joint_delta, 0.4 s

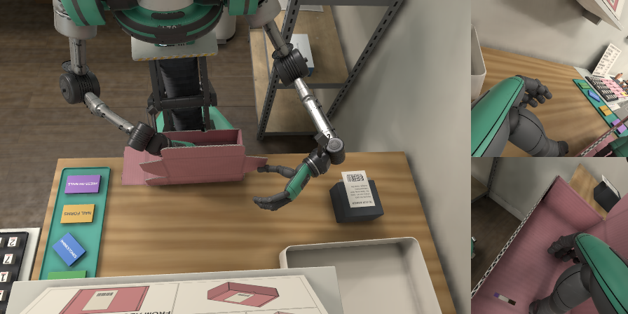R joints 25 21 -36 107 54 -80 -42, 397 2 797, 1 1 -100, 9 100 1, 83, tips 15 -2 124, 22 96 126, 4 96 125, -13 96 122, -27 96 107. L joints 33 30 -4 74 98 -76 2, 555 197 932, -26 -89 -38, -96 29 -1, 73, tips 15 -3 124, 21 -90 125, 4 -91 125, -13 -91 122, -27 -93 108. Torso joints 251. Base. Camera 818 50 1696, -42 11 -90, 15 99 5

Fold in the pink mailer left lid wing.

R499498496484495505495501t500503501i500500500m498505502r500500500l500501499 L462510507549520466497501t500500500i500500500m500500500r500500500l500500500 B500500500
